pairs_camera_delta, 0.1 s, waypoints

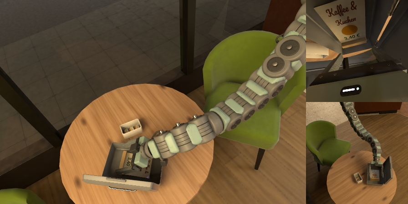R -128 237 884, -70 36 61, -16 76 -63, 107. Base. Camera 1649, -12 -63 -77

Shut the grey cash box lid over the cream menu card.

position x=-9 y=-33 z=-64 rotation rx=-3.7 ry=+1.8 rz=+0.4 grip=-45 | base forward=+0 left=+1 turn_left=+0.0
